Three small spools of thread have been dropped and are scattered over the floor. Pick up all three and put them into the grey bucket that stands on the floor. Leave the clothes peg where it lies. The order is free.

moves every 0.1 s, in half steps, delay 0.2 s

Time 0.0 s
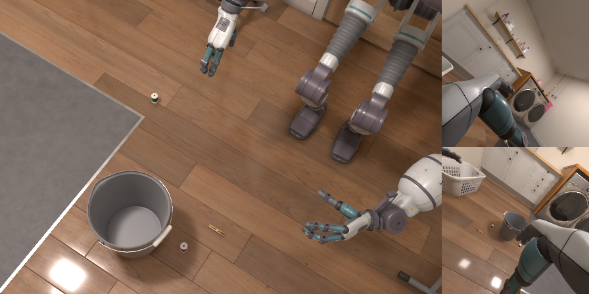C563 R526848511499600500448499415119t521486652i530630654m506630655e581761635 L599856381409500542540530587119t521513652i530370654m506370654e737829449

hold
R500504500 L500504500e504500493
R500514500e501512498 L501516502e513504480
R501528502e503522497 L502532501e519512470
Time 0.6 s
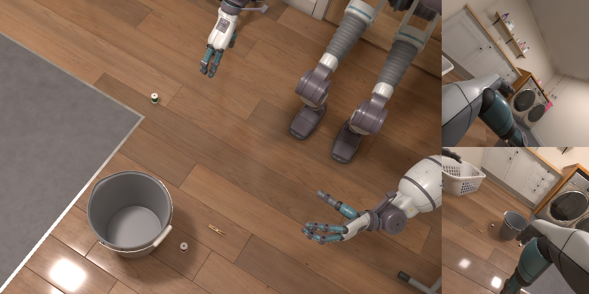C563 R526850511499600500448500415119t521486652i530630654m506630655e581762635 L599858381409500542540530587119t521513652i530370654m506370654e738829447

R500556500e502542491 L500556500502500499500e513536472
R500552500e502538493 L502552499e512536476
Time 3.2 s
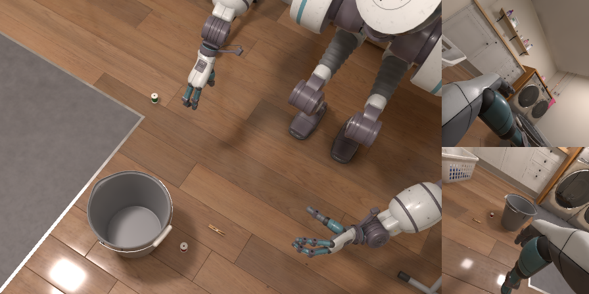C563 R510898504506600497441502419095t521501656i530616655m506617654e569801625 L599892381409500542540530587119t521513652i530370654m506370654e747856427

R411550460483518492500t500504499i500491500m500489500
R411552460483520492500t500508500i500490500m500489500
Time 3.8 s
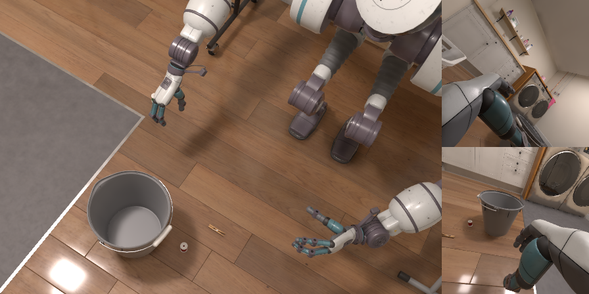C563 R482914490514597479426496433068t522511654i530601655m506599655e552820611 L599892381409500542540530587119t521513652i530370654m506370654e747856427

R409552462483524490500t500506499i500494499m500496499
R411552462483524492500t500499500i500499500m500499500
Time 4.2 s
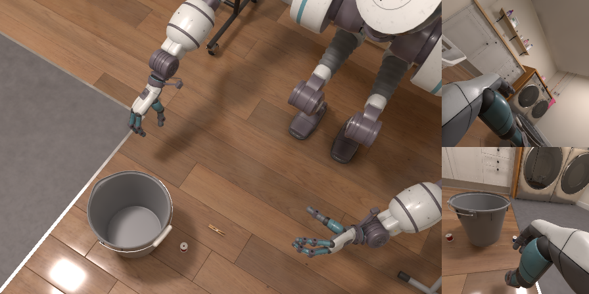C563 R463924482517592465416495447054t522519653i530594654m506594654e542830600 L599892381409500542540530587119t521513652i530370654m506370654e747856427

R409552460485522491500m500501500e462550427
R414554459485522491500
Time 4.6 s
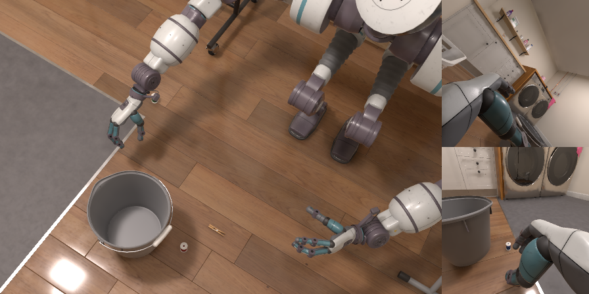C563 R445934473517586452408496461054t522520653i530595654m506595654e531839586 L599892381409500542540530587119t521513652i530370654m506370654e747856427

R416562458488518493500
R424564454490516494500
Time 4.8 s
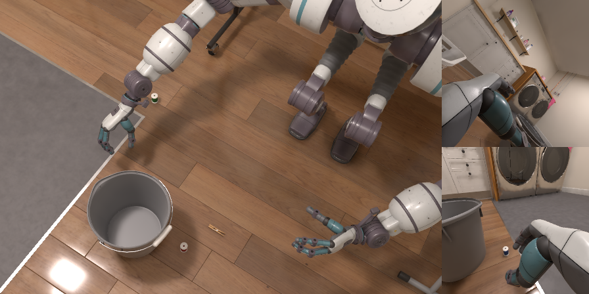C563 R438938470516583447406497466054t522520653i530595654m506595654e527843578 L599892381409500542540530587119t521513652i530370654m506370654e747856427

R439564456493514496500
R457560462495510497500
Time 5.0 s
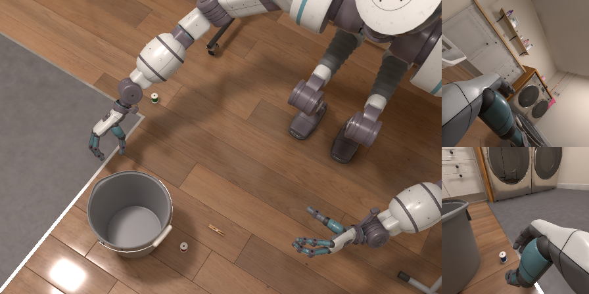C563 R427945464515579441404499473054t522520653i530595654m506595654e524849567 L599892381409500542540530587119t521513652i530370654m506370654e747856427

R475552469496508499500
R490540478 L500500500
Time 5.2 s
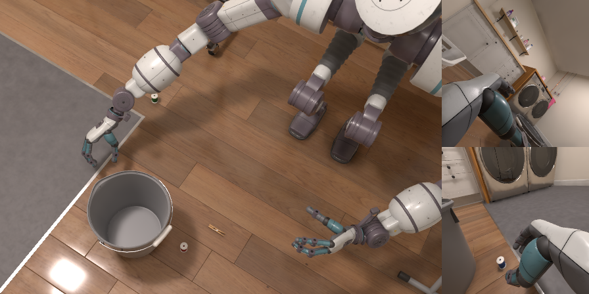C563 R420951460514577438403500477054t522520653i530595654m506595654e523856554 L599892381409500542540530587119t521513652i530370654m506370654e747856427

R499524488500504500500
hold
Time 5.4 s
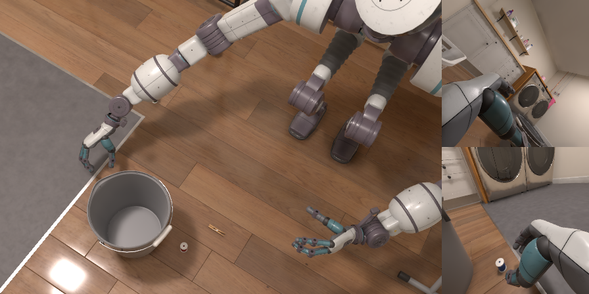C563 R418956457513576436402500480054t522520653i530595654m506595654e524860544 L599892381409500542540530587119t521513652i530370654m506370654e747856427

hold
hold
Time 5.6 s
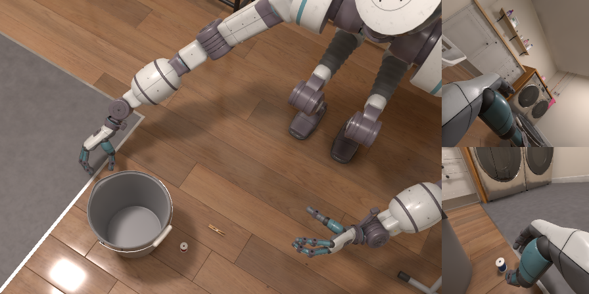C563 R418958456513576436402500481054t522520653i530595654m506595654e524861540 L599892381409500542540530587119t521513652i530370654m506370654e747856427

hold
hold
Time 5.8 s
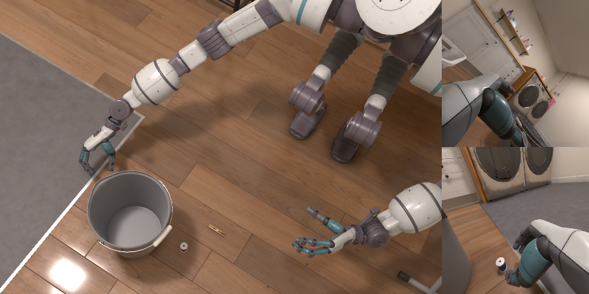C563 R418958456513576436402500481054t522520653i530595654m506595654e524861540 L599892381409500542540530587119t521513652i530370654m506370654e747856427

hold
R501502502
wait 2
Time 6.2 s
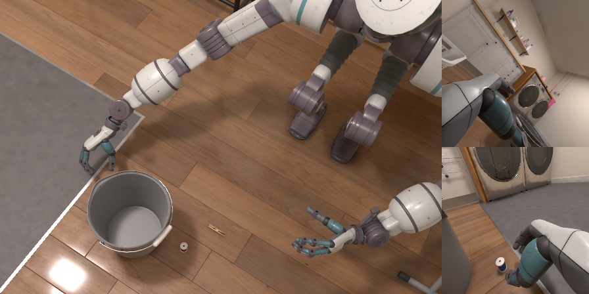C563 R418958456513576437402500481054t522520653i530595654m506595654e524861540 L599892381409500542540530587119t521513652i530370654m506370654e747856427

hold
R498510484
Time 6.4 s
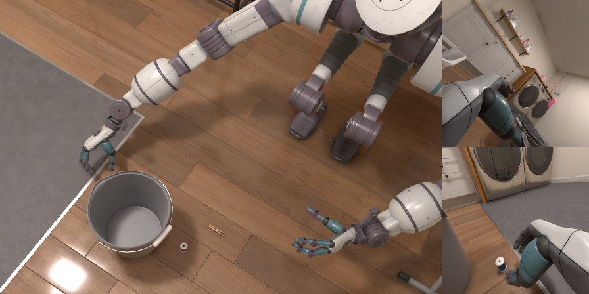C563 R418959456513576437402500481054t522520653i530595654m506595654e524861540 L599892381409500542540530587119t521513652i530370654m506370654e747856427

R497524466
R499538451
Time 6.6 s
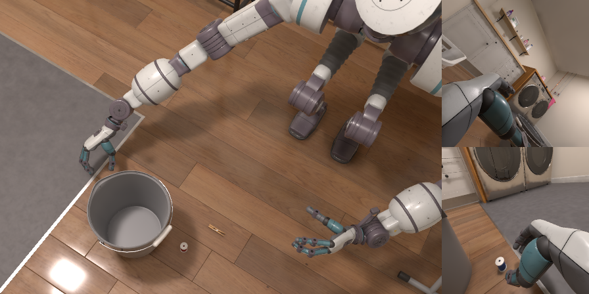C563 R418959456513576437402500481054t522520653i530595654m506595654e524861540 L599892381409500542540530587119t521513652i530370654m506370654e747856427

R502546452t500502500i500499500m500499500
R505544457t500505500i500496500m500495500
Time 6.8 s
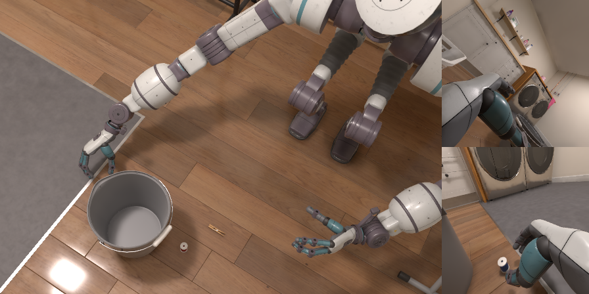C563 R418962452513576436402500481054t522520653i530595654m506595654e524862535 L599892381409500542540530587119t521513652i530370654m506370654e747856427

R506536467t500508500i500492500m500492500
R505526478t500510500i500490500m500490500
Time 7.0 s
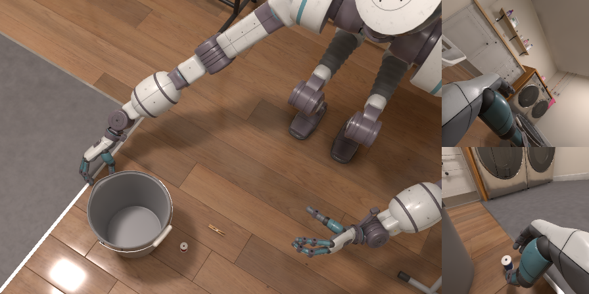C563 R418967447513576436402501481053t522521653i530595654m506595654e523863526 L598892381409500542540530587119t521513652i530370654m506370654e747856427

R502518485t500510500i500489500m500489500
R500508492t500510500i500489500m500489500
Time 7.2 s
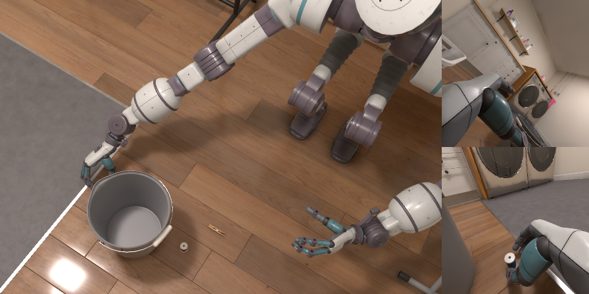C563 R419970444513576436402500481043t522526653i530590654m506589654e522864518 L599892381409500542540530587119t521513652i530370654m506370654e747856427

Rt500510500i500489500m500489500
Rt500510500i500489500m500490500
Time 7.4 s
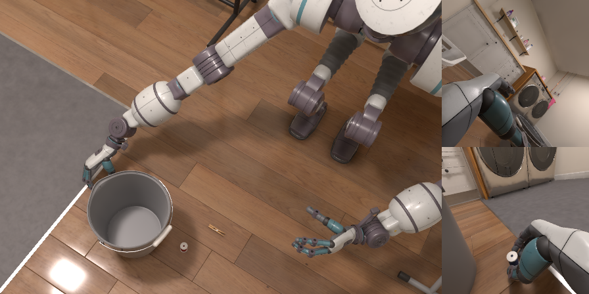C563 R419972442513576436402500481030t522532653i530583654m506582654e522863514 L599892381409500542540530587119t521513652i530370654m506370654e747856427

Rt500508500i500496500m500495500
Rt499500500i500499500m500497500
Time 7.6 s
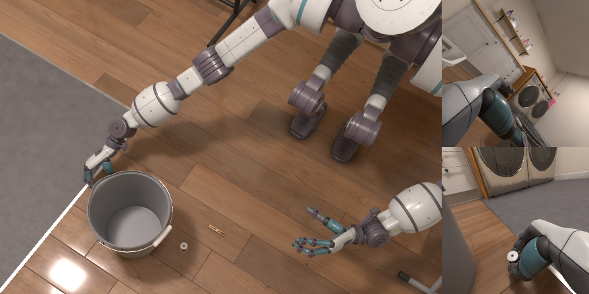C563 R419972442513576436402500481017t522538653i530576654m506576655e521863513 L599892381409500542540530587119t521513652i530370654m506370654e747856427

Rt500502499i500499499m500499499
Rt500505498i500495499m500498499
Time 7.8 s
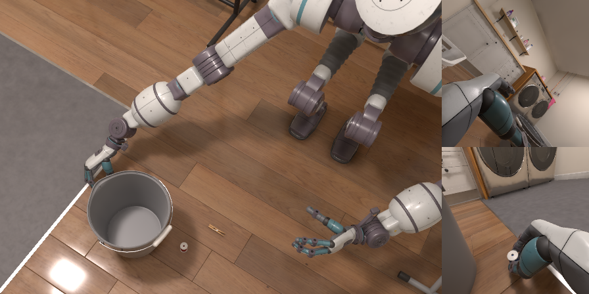C563 R419972442513576437402500481013t522540654i530574655m506573655e521863514 L599892381409500542540530587119t521513652i530370654m506370654e747856427

Ri500496499
Rt500507498i500495499m500497499
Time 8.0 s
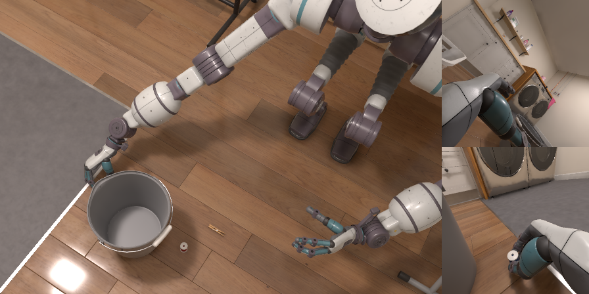C563 R419972442513576437402500481013t522540653i530574654m506573655e521863514 L599892381409500542540530587119t521513652i530370654m506370654e747856427

hold
hold
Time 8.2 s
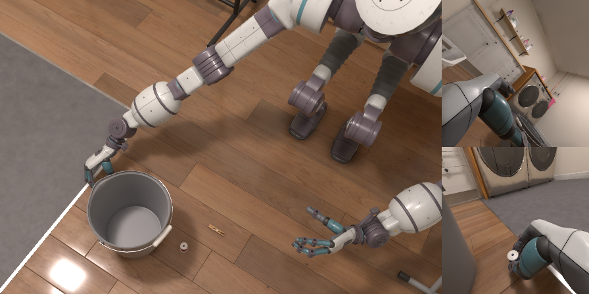C563 R419972442513576437402500481012t522541653i530573655m506573655e521863514 L599892381409500542540530587119t521513652i530370654m506370654e747856427

hold
hold
R499500498
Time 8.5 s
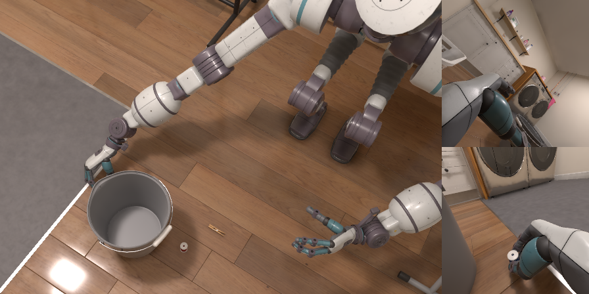C563 R419972442513576437402500481012t522541653i530573655m506573654e521863514 L599892381409500542540530587119t521513652i530370654m506370654e747856427

hold
hold
hold
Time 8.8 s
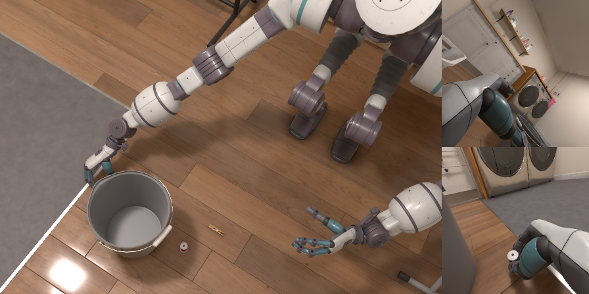C563 R419972442513576437402500481012t522541653i530573655m506572654e521863514 L599892381409500542540530587119t521513652i530370654m506370654e747856427

R497480505
R494458508
R491432513
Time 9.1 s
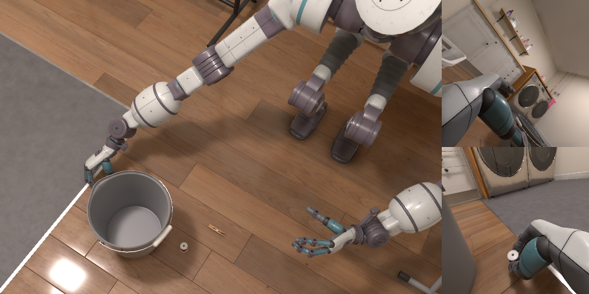C563 R419972442513576437402500481012t522541653i530573655m506572654e521863513 L599892381409500542540530587119t521513652i530370654m506370654e747856427

R491416513t501508498i500494498
R488400516t502509498e472456619
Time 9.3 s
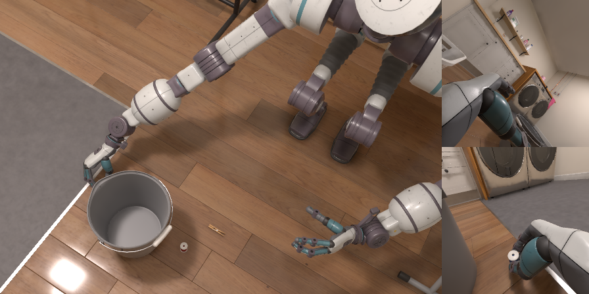C563 R418968443513576437402500481011t521541653i530573655m506571654e522864520 L599892381409500542540530587119t521513652i530370654m506370654e747856427

R489388513i500493498e461440616
R492382510
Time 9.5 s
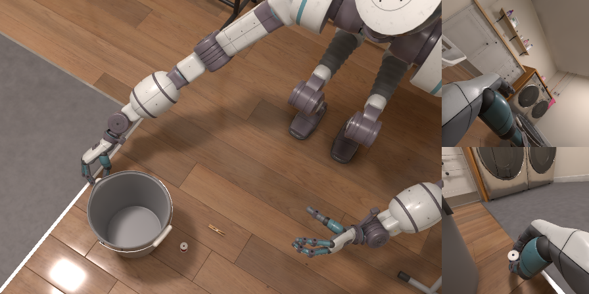C563 R417959444512577437402500481011t521541653i530573655m506571654e522862531 L599892381409500542540530587119t521513652i530370654m506370654e747856427

R497382503
R501382496
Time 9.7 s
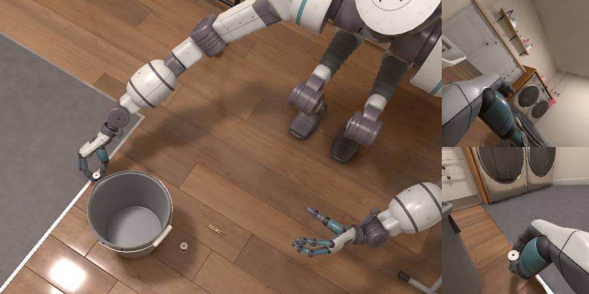C563 R416948445512577437402500481010t521542653i530573655m506571654e518856543 L599892381409500542540530587119t521513652i530370654m506370654e747856427

R508384490499500498500
R513386480503504495500
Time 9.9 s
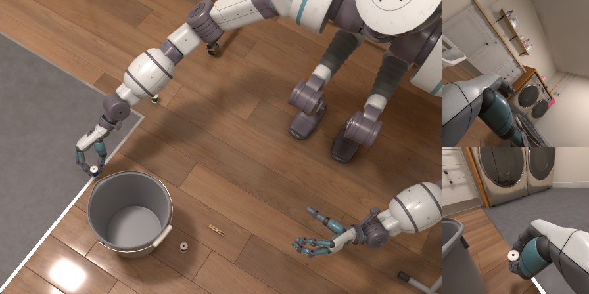C563 R416936446512577437402500481010t521542653i530573655m506571654e515849552 L599892381409500542540530587119t521513652i530370654m506370654e747856427

R519388470508508490500
R530396457511512487500
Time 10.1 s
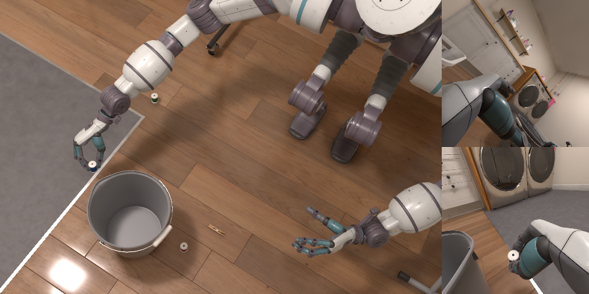C563 R416924445512577437402500481010t521542653i530573655m506571654e515847558 L599892381409500542540530587119t521513652i530370654m506370654e747856427

R542406447513516486500
R559430433515518486500
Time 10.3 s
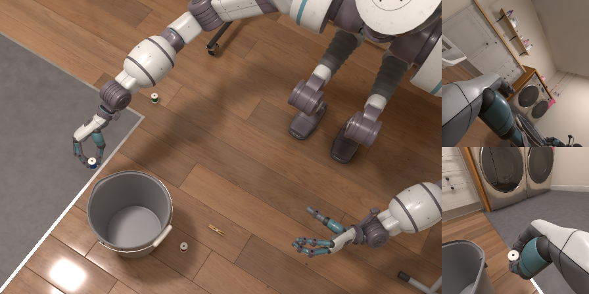C563 R418912442513578439401504484010t521542653i530573655m506571654e516847560 L599892381409500542540530587119t521513652i530370654m506370654e747856427

R569454424516518483500
R577490417518520481500
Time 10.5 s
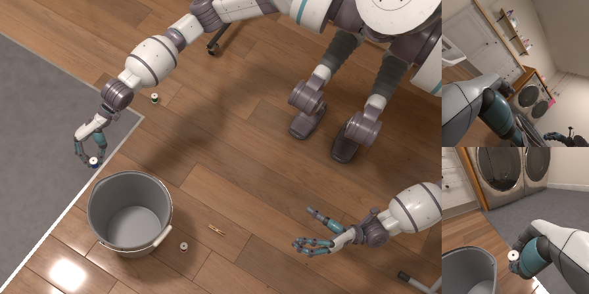C563 R423902437513580441401509489010t521542653i530573655m506571654e518849559 L599892381409500542540530587119t521513652i530370654m506370654e747856427

R580518419520520480500
R579548423520520480500
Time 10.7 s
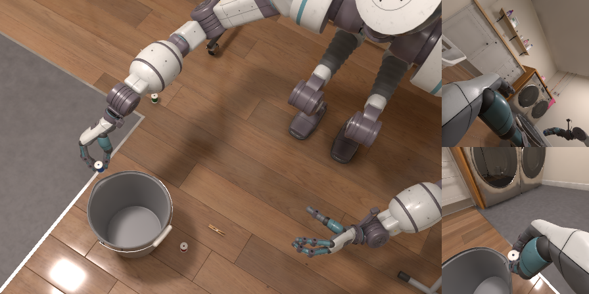C563 R429897430514582445401515497010t521542653i530573655m506571654e519852553 L599892381409500542540530587119t521513652i530370654m506370654e747856427

R573566433520520480500
R568582443521522478500e519534410
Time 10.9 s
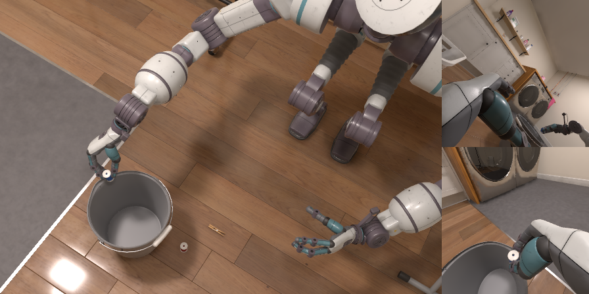C563 R437898422515585449402521506010t521542653i530573655m506571654e520857544 L598892381409500542540530587119t521513652i530370654m506370654e747856427

R561588451522522480500t503509497e521528414
R554596461522520480500e523524417
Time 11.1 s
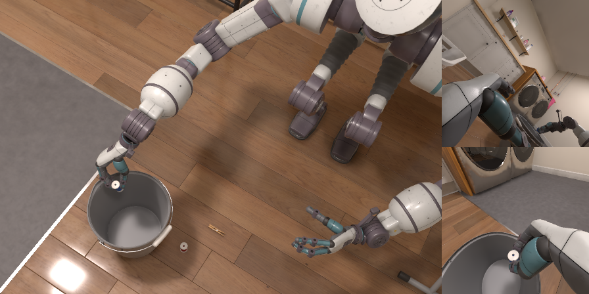C563 R445905416518587453405527515010t521542653i530573655m506571654e522861535 L599892381409500542540530587119t521513652i530370654m506370654e747856427

R549600468520520480500e526522419
R543604474518520483500e525518423
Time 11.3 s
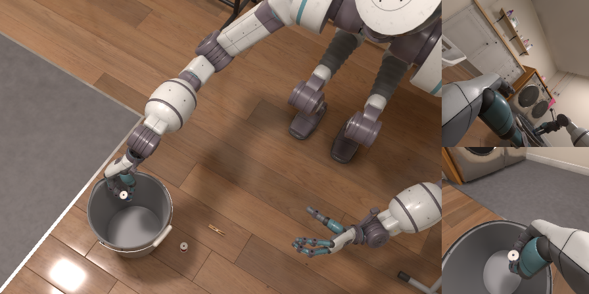C563 R451914410521588458409533525010t521542653i530573655m506571654e524864526 L599892381409500542540530587119t521513652i530370654m506370654e747857427

R538608480519520485500e524514425
R531608485517518485500e520508428
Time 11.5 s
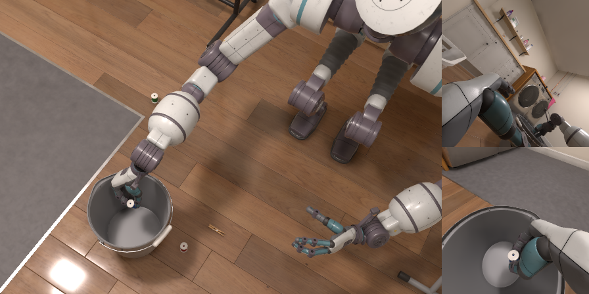C563 R455922408524589462412537531010t522542653i530573655m506570654e527867518 L599892381409500542540530587119t521513652i530370654m506370654e747856427

R527608491515516486500
R522598496511512489500
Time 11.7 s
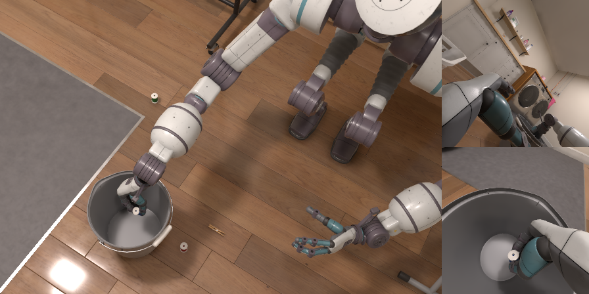C563 R461936405528590466419541542009t522542653i530573655m506570654e530868510 L599892381409500542540530587119t521513652i530370654m506370654e747856427

R515584500511510493500t503508498i499492497m500501500
R505564503507508496500
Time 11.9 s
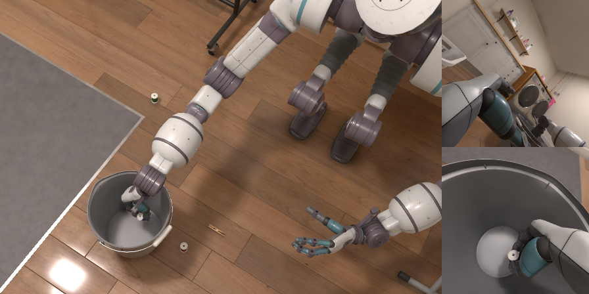C563 R464948404531590469424543549009t522542653i530573655m506570654e531869503 L599892381409500542540530587119t521513652i530370654m506370654e747856427

R502546501t502506499i499494498
R498526501502502499500t501502500i500498500m500500501
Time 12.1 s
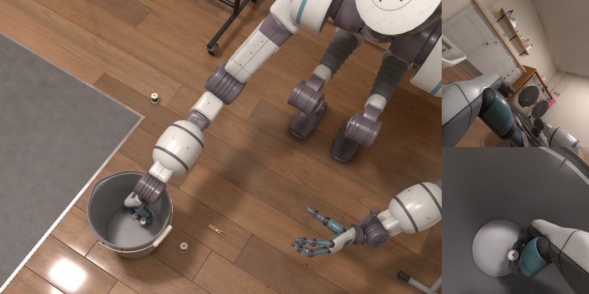C563 R466957404533590471427544553010t522542653i530573655m506570654e533869497 L599892381409500542540530587119t521513652i530370654m506370654e747856427

R501512502t500500499i501501500m500499500
R500504500t500500499m500501500
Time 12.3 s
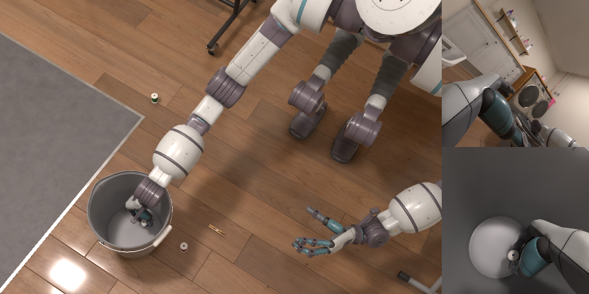C563 R466962404534590472429544555010t522541653i530573654m506571653e533868494 L599892381409500542540530587119t521513652i530370654m506370654e747856427

Rt500499500i500501500
Rt500499500i500501500m500502500
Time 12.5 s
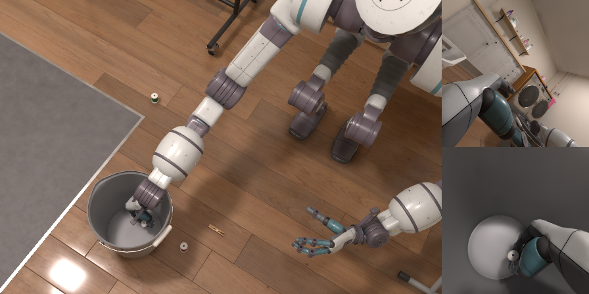C563 R466964404534590473429544556011t521540653i530574655m506571654e533868493 L599892381409500542540530587119t521513652i530370654m506370654e747856427

Rt500497500i500503500m500503500
Rt500494500i500508500m500509500
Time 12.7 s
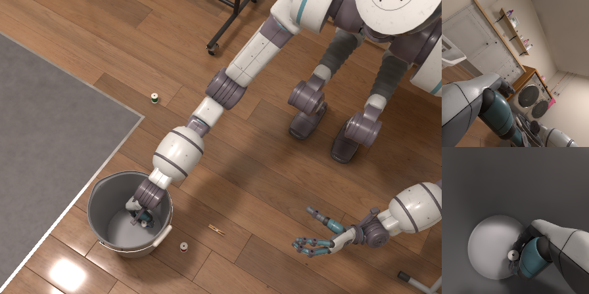C563 R466964404534590473429544556013t521540653i531575655m506571654e533868493 L599892381409500542540530587119t521513652i530370654m506370654e747856427

Rt500494501m500509501
hold
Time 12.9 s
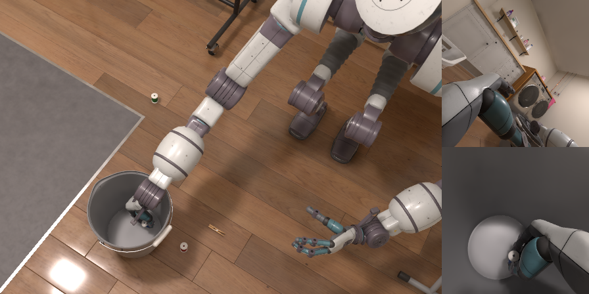C563 R466964404534590473429543556015t521539653i530576655m506573654e533868493 L599892381409500542540530587119t521513652i530370654m506370654e747856427

Ri500501500
Rt500501500m500501500
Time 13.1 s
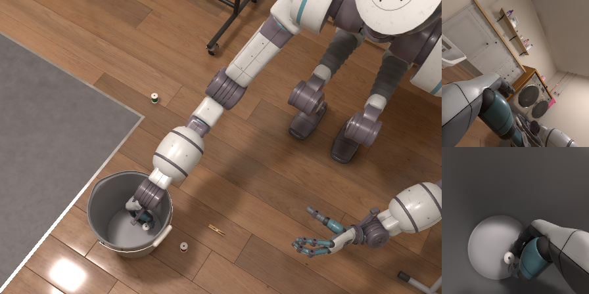C563 R466964404534590473429543556025t521535653i530581655m506579654e533868493 L599892381409500542540530587119t521513652i530370654m506370654e747856427

Rt500501500m500501500
hold
